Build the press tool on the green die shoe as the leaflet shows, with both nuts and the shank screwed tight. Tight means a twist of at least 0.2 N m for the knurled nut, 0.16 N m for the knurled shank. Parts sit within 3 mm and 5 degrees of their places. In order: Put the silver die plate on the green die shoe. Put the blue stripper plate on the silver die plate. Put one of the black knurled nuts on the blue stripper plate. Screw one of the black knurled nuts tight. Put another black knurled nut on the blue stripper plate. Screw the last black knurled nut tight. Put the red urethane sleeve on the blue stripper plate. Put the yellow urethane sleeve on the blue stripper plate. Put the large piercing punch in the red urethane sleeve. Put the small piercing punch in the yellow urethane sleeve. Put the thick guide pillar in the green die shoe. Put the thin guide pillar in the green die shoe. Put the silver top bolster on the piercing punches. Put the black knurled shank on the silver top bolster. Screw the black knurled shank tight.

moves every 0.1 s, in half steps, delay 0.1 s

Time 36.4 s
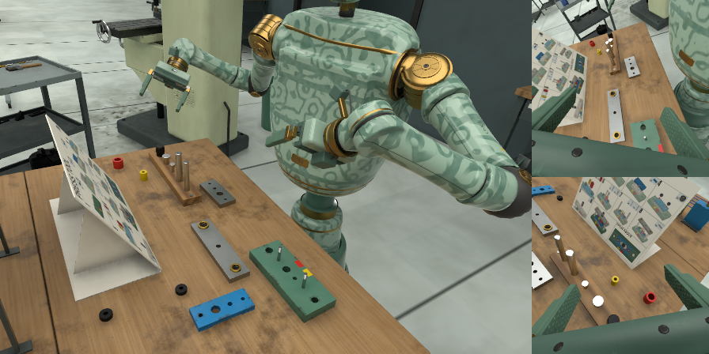C531 R425616544476557421407463501110e502614604 L524589427449557565586543529110e619586397

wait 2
L498496501504498499500
L494494505509496499500
L491490509512492496500e499498498
L487486509518490494500e500494497
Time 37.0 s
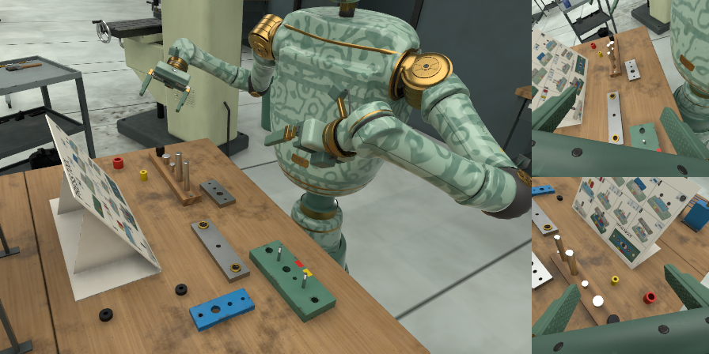C531 R425616544476557421407463501110e502614604 L523588427449554566585541533110e618587397

L484480512524488492500e496496498
L481476514532484489500e496498498
L478474514538480487500e496498498
L474470512544478485500e496498498
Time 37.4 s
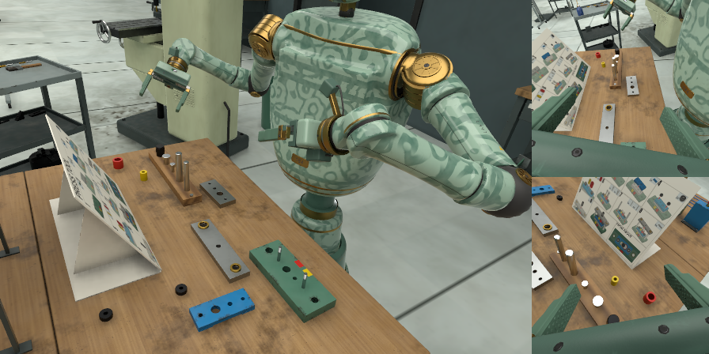C531 R425616544476557421407463501110e502614604 L519584430445544571583526549110e617585396

L470464510549478482500e493496498
L466460508556476479500e493496498
L464458504561474475500e493498498
L462456498568474471500e493498498
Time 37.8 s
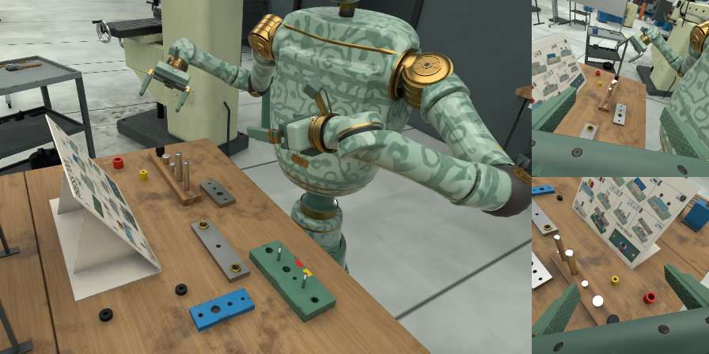C531 R425616544476557421407463501110e502614604 L512576432437525574574490566110e616585395

L459454491575474467500e490496497
L455454483581474466500e490496497
L452458475588474461500e490496497
L451464467595476458500e488496497
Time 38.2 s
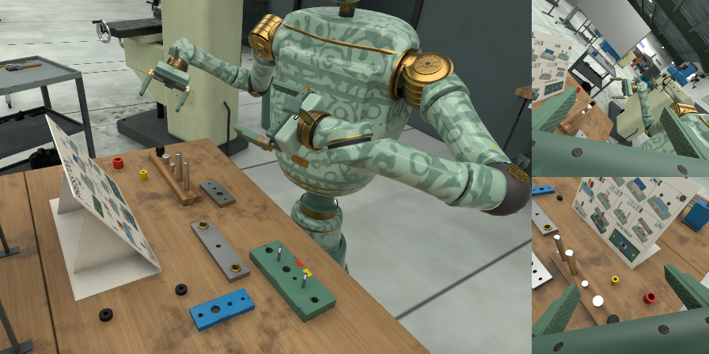C531 R425616544476557421407463501110e502614604 L503566429427501568552436556110e613584395

L449470460601478456500e485498496
L445478456607480454500e482498496
L443488452612484453500
L443502452618486451500
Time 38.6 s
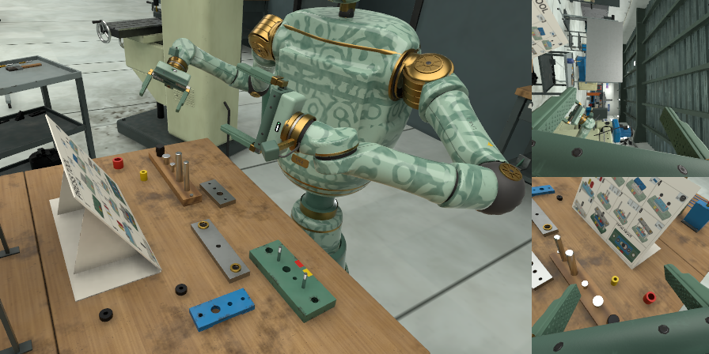C531 R425616544476557421407463501110e502614604 L491560420415482549517402493110e610582394

L442516458621488449500
L442532465623488448500
L444548477624488447500
L447564489624488447500
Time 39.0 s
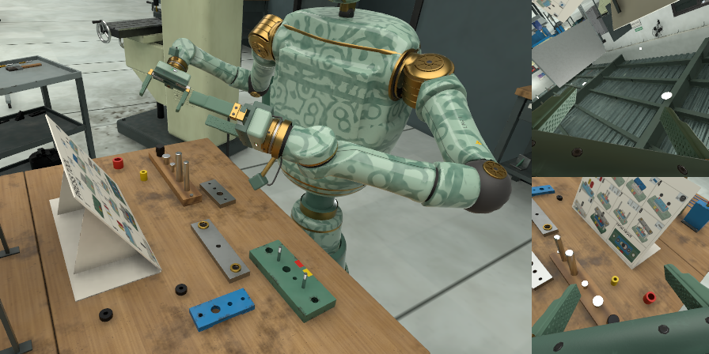C531 R425616544476557421407463501110e502614604 L478565412404484524488446416110e603582393

L452578503622488446500
L462590515618486441500e457490499
L474598529611484439500e460488499
L486600542606480438500e461490501
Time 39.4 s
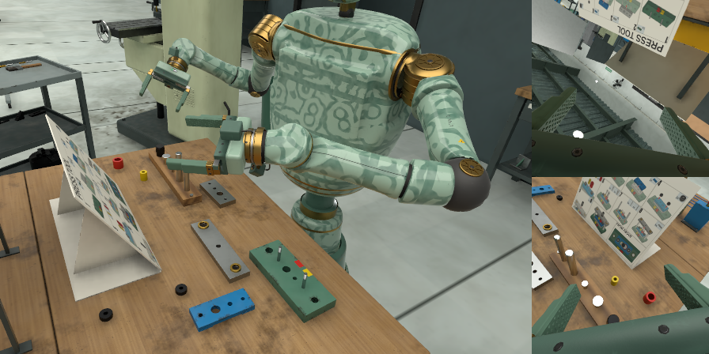C531 R425616544476557421407463501110e502614604 L468583413401512512494539408110e594582393

L499600553597476437500e460488502
L511598559588474434500e460486502
L524592564581474434500e461488504
L535584568571474434500e464488504
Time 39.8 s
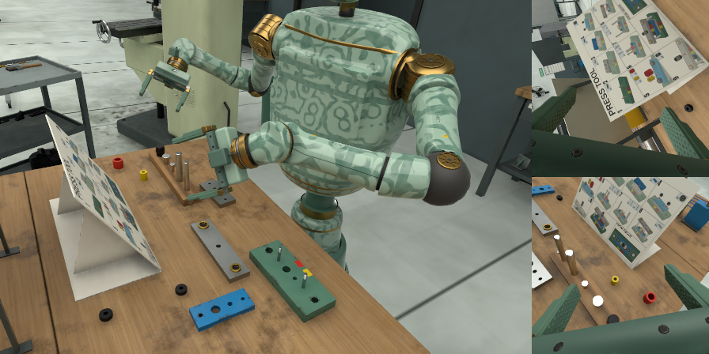C531 R425616544476557421407463501110e502614604 L468605425414548517538583459110e586580393

L541572569562474435500
L547562567553474437500
L552550564544476438500
L554542560536478441500
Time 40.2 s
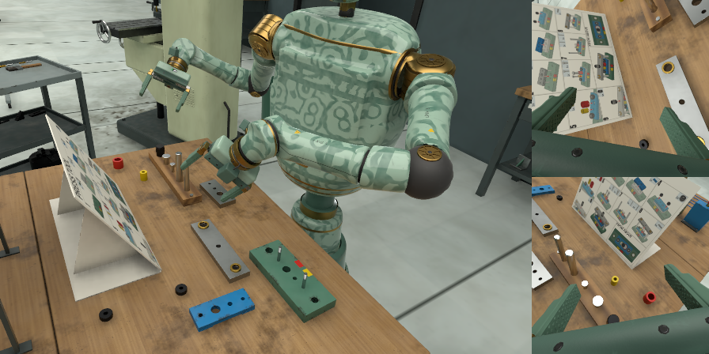C531 R425616544476557421407463501110e502614604 L478621440440574530579562506110e578578395

L553532553528478447500e473492507
L550524548522482452500e476496508
L544518540519486459500e478494506
L538512532514486465500e484492505
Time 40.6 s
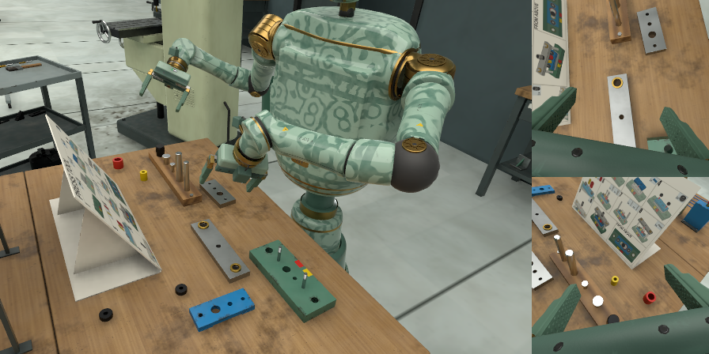C531 R425616544476557421407463501110e502614604 L489628451466586539593524528110e572576396

L533508525510490470500e484492505
L527504520506494478500e488496504
L519502513504494485500e492500503
L510500507503496490500
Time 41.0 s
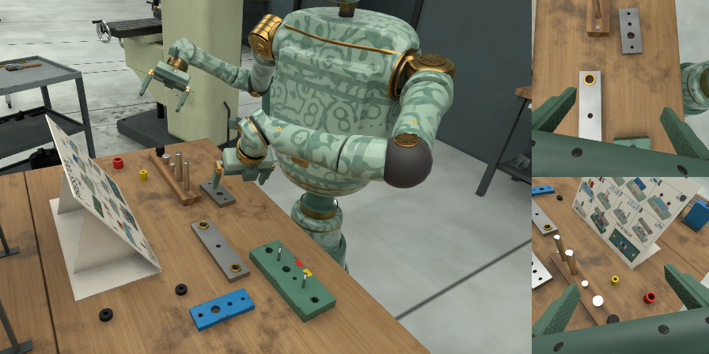C531 R425616544476557421407463501110e502614604 L495630456480588543593503537110e569575397

hold
hold
hold
B495497505
B488493514
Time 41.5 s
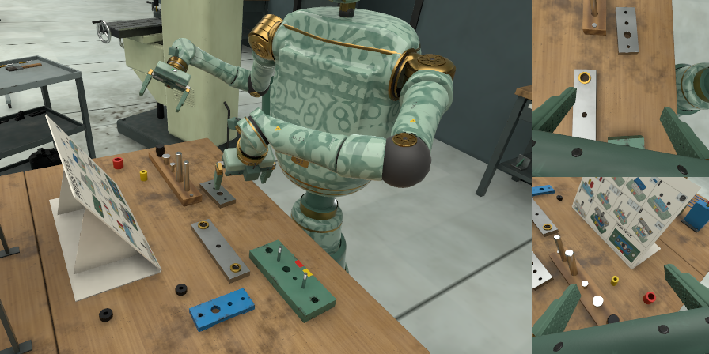C531 R425616544476557421407463501110e502614604 L496630456482588544593500538110e569575397

B480488523
B473483531
B468479537
B465478540
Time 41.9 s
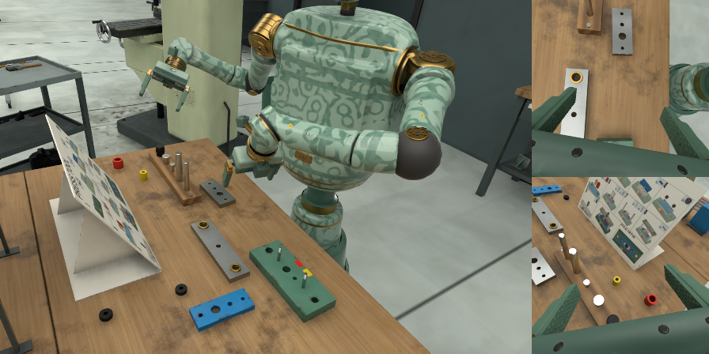C531 R425616545482557420407463495110e498614610 L502630461480588543590500544110e578575407

B464478540
B466479538
B470481534
B476485527
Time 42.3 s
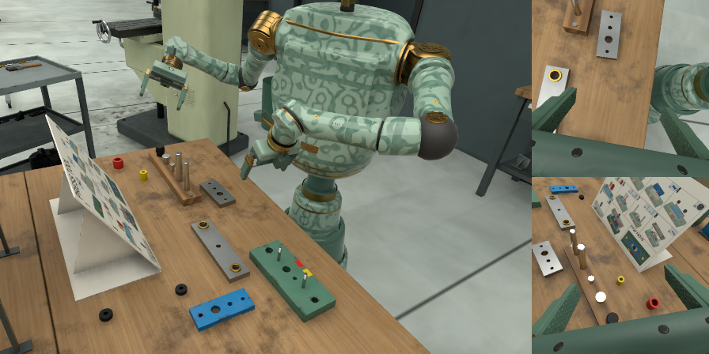C531 R426616546491557418408463484110e490614619 L512630473475588540584500554110e593575428

B484490518
B492495509
hold
hold
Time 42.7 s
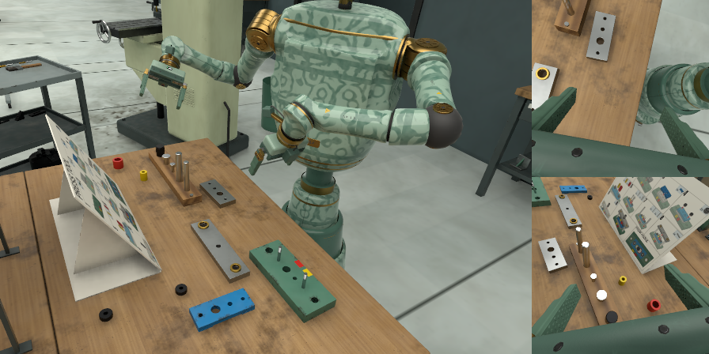C531 R425616547496557418409463479110e485614624 L515630479472588538581500559110e600575439

hold
hold
L482504513500500500472
L463512524
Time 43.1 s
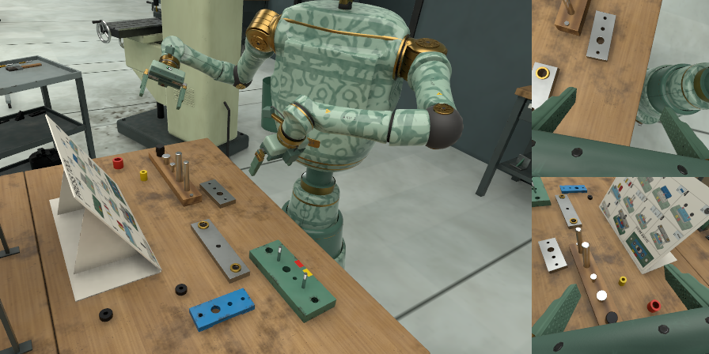C531 R425616547496557418409463479110e485614624 L515630479472588538581500559110e600575439

L444528536
L430542546
L423552551
L425556550
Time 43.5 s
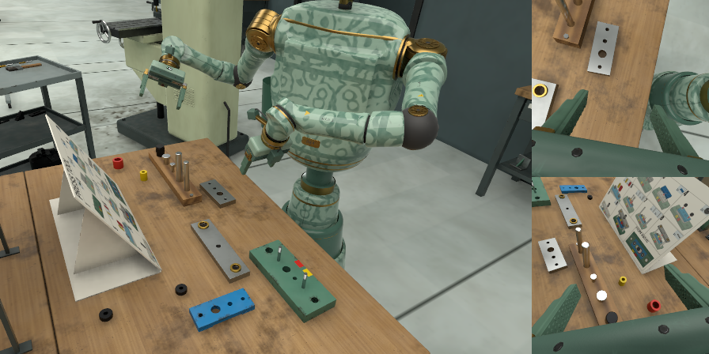C531 R425616547496557418409463479110e485614624 L504636486473588538581499559082e587578443

L427562549
L430564546
L441558541
L452550533
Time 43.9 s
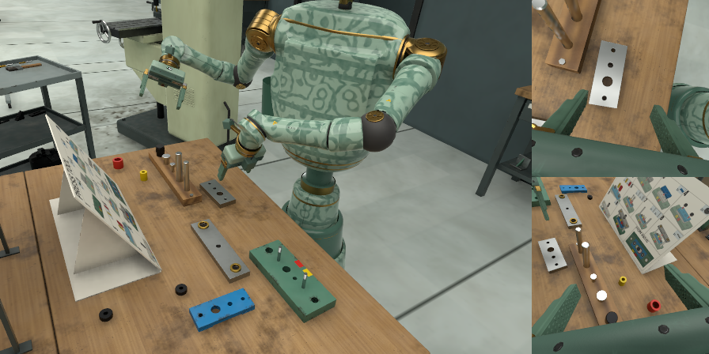C531 R425616547496557418409463479110e485614624 L488649497473588539581499559082e570587455

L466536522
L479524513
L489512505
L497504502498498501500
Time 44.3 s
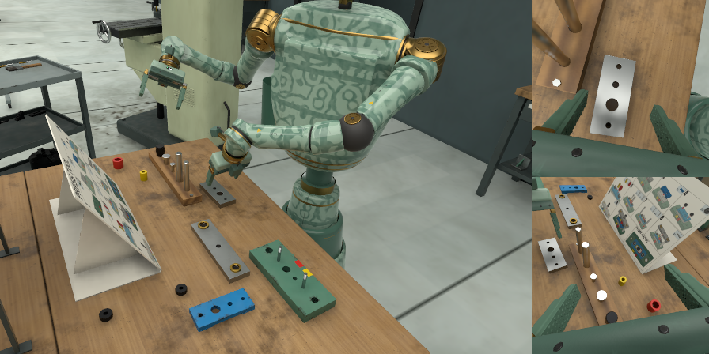C531 R425616547496557418409463479110e485614624 L480658502473588538581499559082e563592464

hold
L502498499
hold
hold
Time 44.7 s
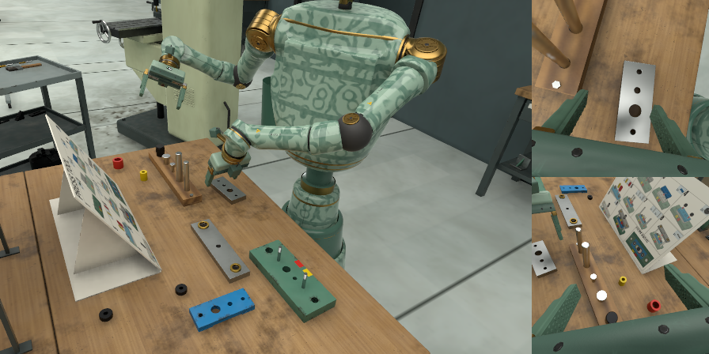C531 R425616547496557418409463479110e485614624 L479658502472588538580500559082e563593464

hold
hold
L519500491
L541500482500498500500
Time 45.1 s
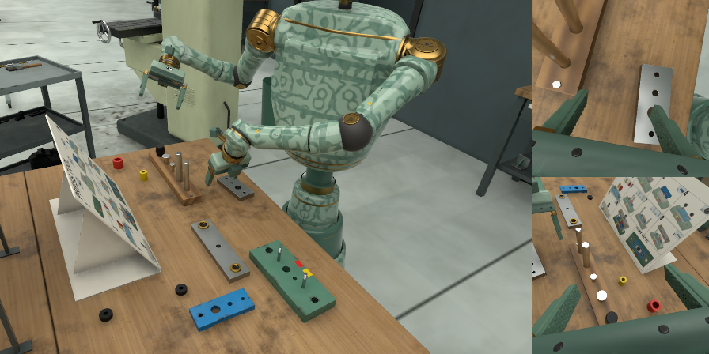C531 R425616547496557418409463479110e485614624 L479658502472588538580500559082e563593464

L566500469500494500500
L581500461499492498500
L579500462499494498500
L569500469499496498500
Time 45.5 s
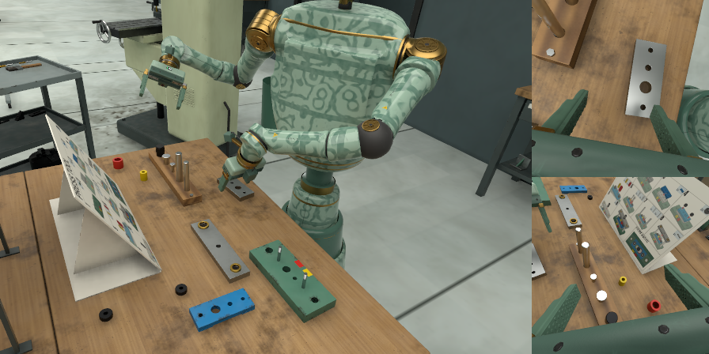C531 R425616547496557418409463479110e485614624 L492658496471589536578501563082e575592454

L551502478
L532502486502498499500
L517500493
hold
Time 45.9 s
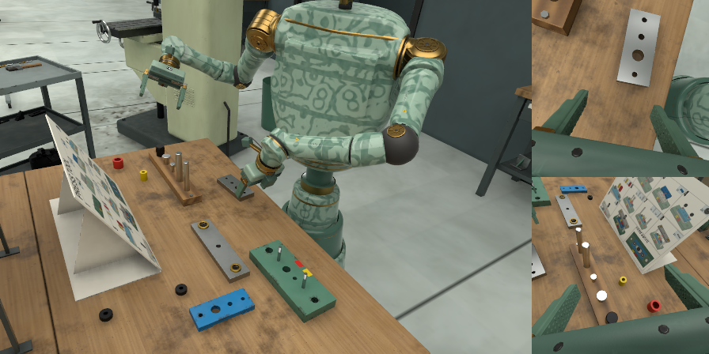C531 R425616547496557418409463479110e485614624 L503658491470589535576501565082e586591448

hold
hold
R500500500 L500502500
Re503496500 Le498498504
Re507490500 Le499494508
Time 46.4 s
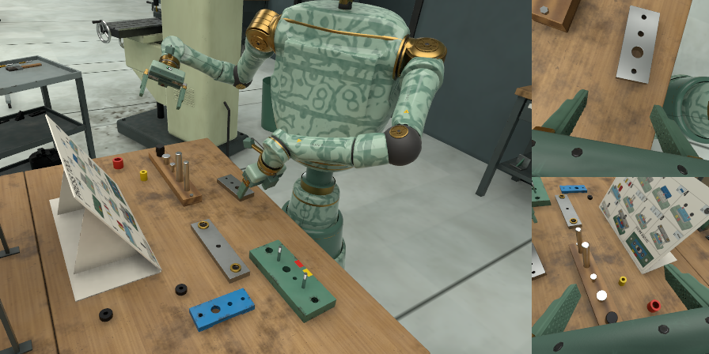C531 R425616547496557418409463479110e485614624 L504658490470589535576500565082e586591448

R501502502e509484499 L501500502e499490513
Re512480499 Le499488516
Re513476498 Le500486517
R502500499e512472496 L500500500e499484518
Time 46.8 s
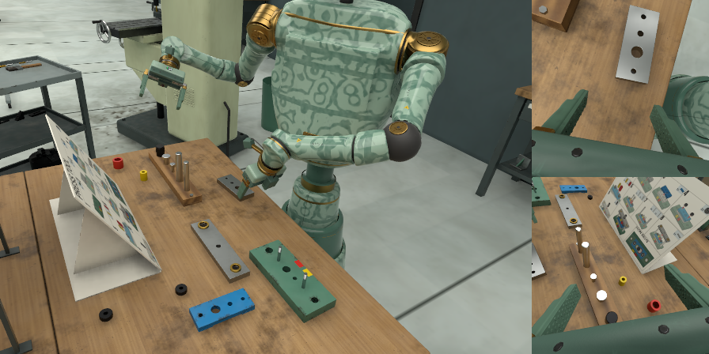C531 R425616547496557418409463479110e487611623 L504659490470589535576500565082e586589450

Re512470496 Le499482518
Re512470496 Le499482518
Re511472495 Le499482518
R500498500e509474496 L501498502e499484518
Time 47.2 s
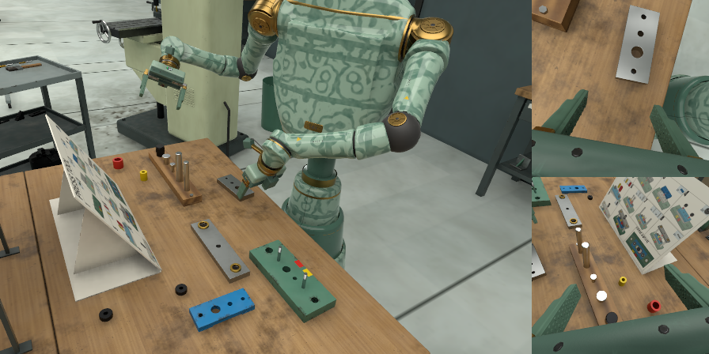C531 R425616547496557418409463479110e489604623 L504659490470589535576500565082e586585454

Re508476497 Le499486516
Re506482498 Le498488511
R501498502e504488499 L500498500e499490508
Re502492499 Le499496506
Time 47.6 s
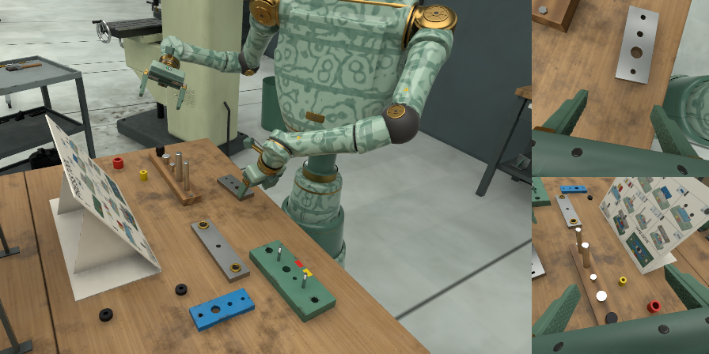C531 R425616547496557418409463479110e491599622 L504658490470589535576500565082e586582458

hold
hold
hold
B499498501
B495493501
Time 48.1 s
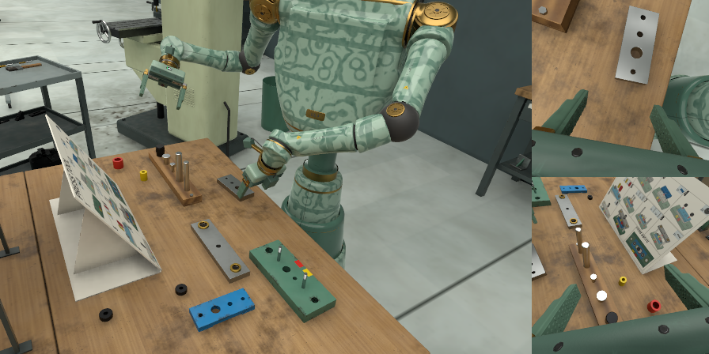C531 R425616547496557418409463479110e491598622 L504658490470589535576500565082e586582458

B491486501
B487480502
B484475502
B483473502
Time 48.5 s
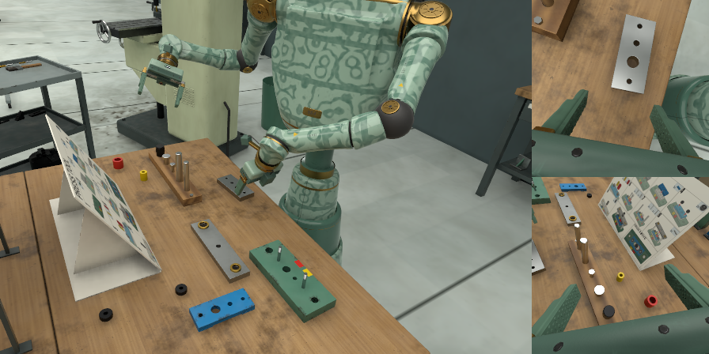C531 R422616552496557418410463478110e488598627 L501658496470589535576500565082e583582464

B483472502
B484474502
B486478502
B489484502
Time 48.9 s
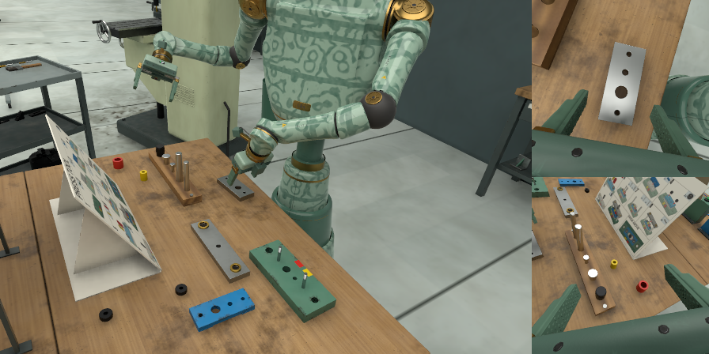C531 R415616563497557418410463478110e480598639 L494658507470589534576500566082e576582476

B494491501
L503500498500500500500
L502500496
hold
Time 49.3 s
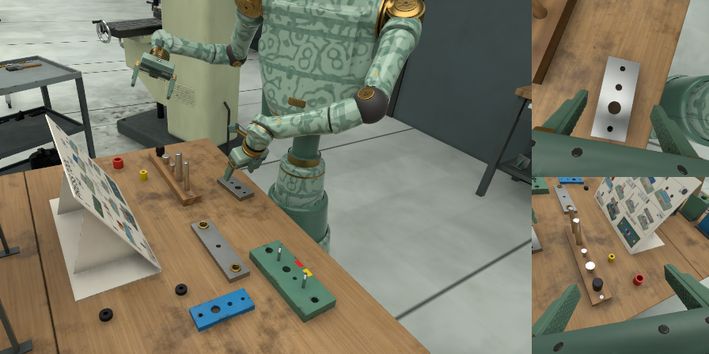C531 R412616568497557418410463478110e477598643 L492658512470589534575500566082e574581481

hold
hold
hold
hold
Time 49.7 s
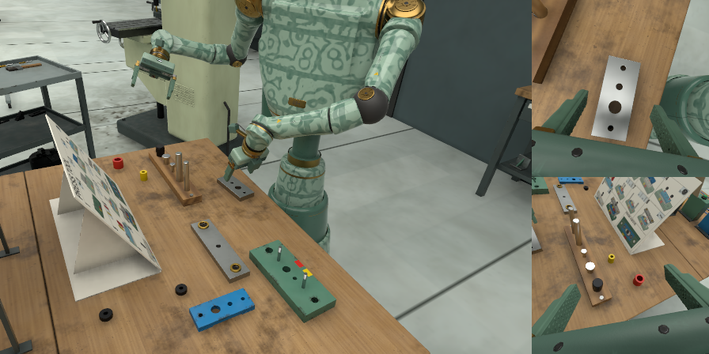C531 R412616568497557418410463478110e478598643 L492658512470589534575500566082e574581481

hold
hold
L493514508500500500489
L487530512
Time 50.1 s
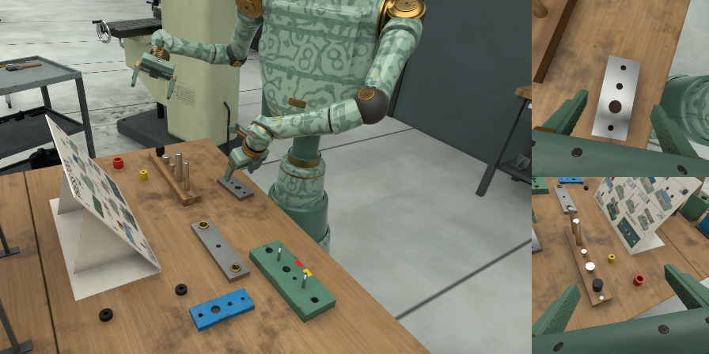C531 R412616567497557418410463478110e478598643 L492658512470589534575500566082e574581481

L488540511
L493542508
L498534504
L500524500
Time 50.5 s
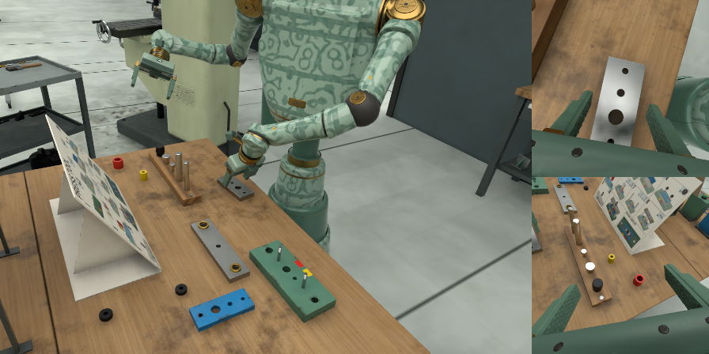C531 R412616567497557418410463478110e478598643 L489667514470589535575500566071e570586487

L500518500
L500514500
hold
hold
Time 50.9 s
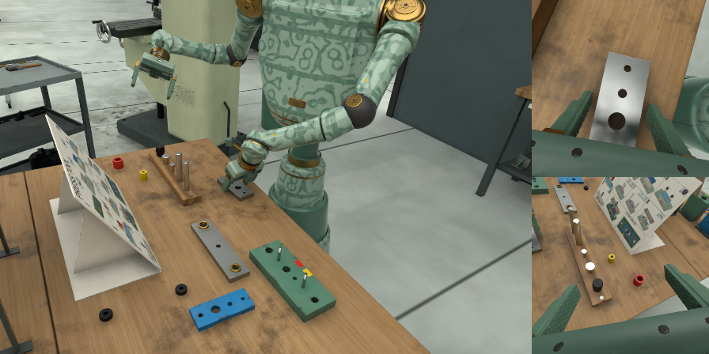C531 R412616567497557418410463478110e478598643 L489671514470589534575500566071e570589490

L502500499
hold
L500500500500500500475
hold
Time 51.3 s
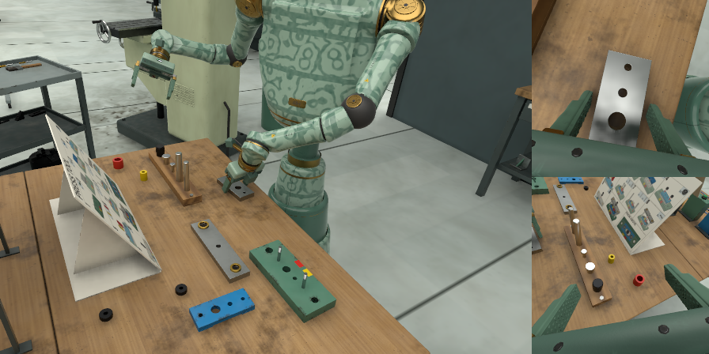C531 R412616567497557418410463478110e478598643 L489672514470589534575500566071e570589490

hold
hold
L501496502
L501478502
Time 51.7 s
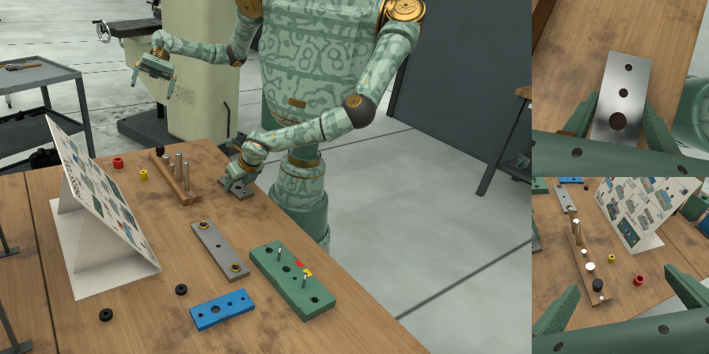C531 R412616567497557418410463478110e478598643 L489672514470589534575500566056e570589490

L503458500500504500500
L510440493500516500500
L523430484501530502500
L539432469501540502500
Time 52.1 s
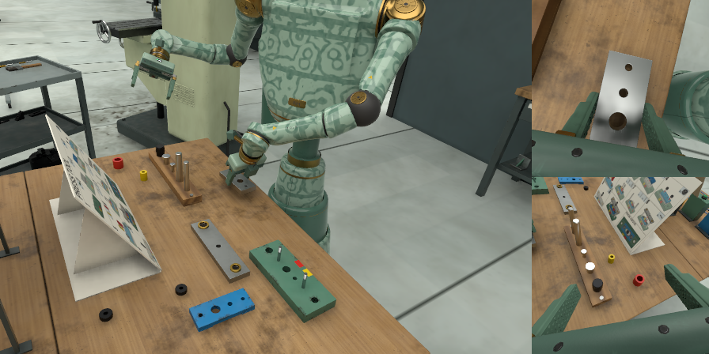C531 R412616567497557418410463478110e478598643 L491663513474589536581500559056e571585486

L555444457503546500500
L563456451503548500500
L567464449500546500500
L562474452500540500500
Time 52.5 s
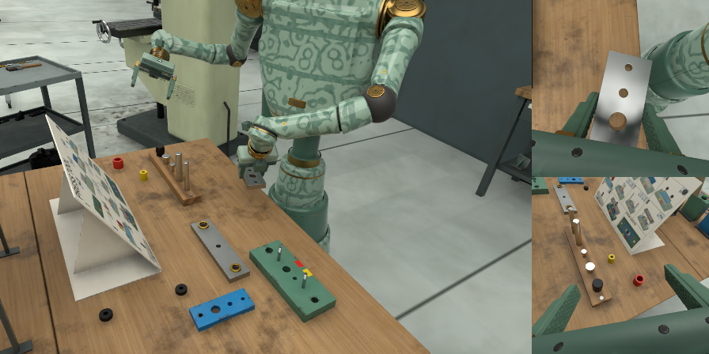C531 R412616567497557418410463478110e478598643 L504653504487589543596500529056e577578478

L553482457501536502500
L538488467501526502500
L525492480500516500500
L513494491500508500500
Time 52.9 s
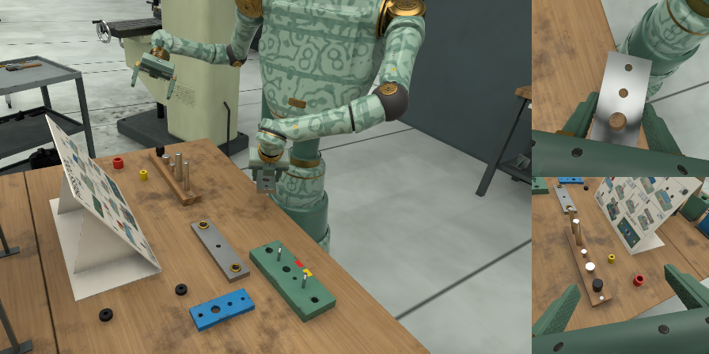C531 R412616567497557418410463478110e478598643 L514650496497589545600500506056e583575474

hold
hold
L500494500502500499500
hold
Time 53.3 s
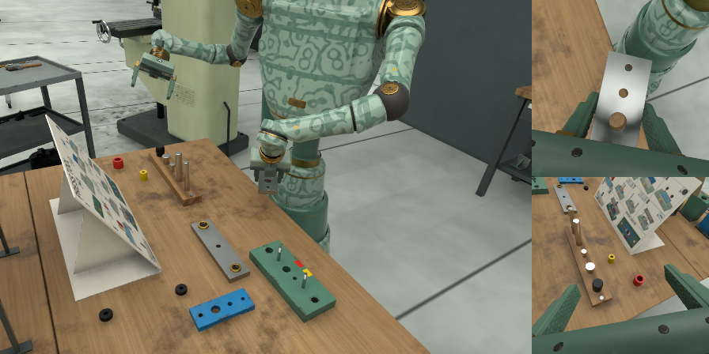C531 R412616567497557418410463478110e478598643 L515650495498589545600500504056e583575474

hold
B500500499
B501502493
B502506480
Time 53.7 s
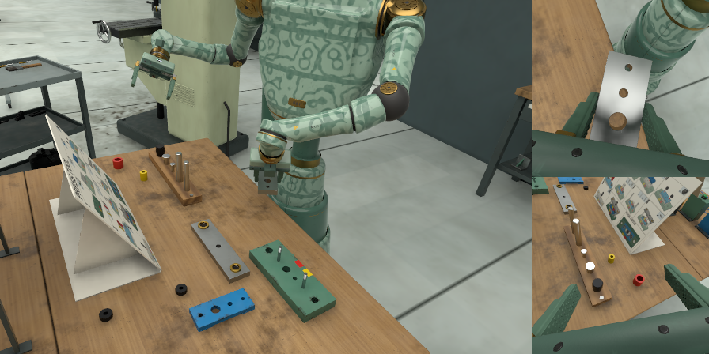C531 R412616568497557418410463478110e478598643 L515650495499589545600500503056e583575474

B503511466
B504514453
B506517443
B507520435
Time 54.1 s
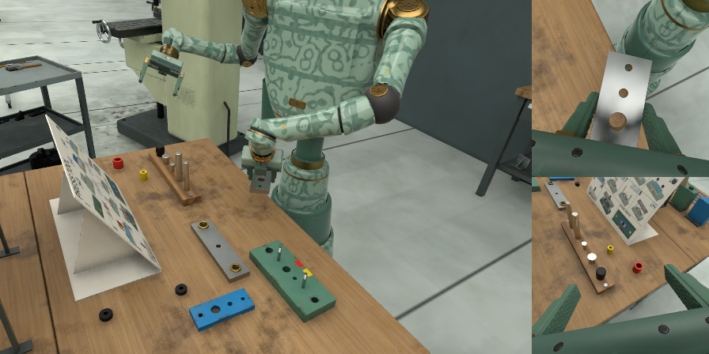C531 R416616580487557419408463488110e488598647 L510650496504589545600500492056e576575468

B507521429
L502494499 B507521428
B507522428
B507521433
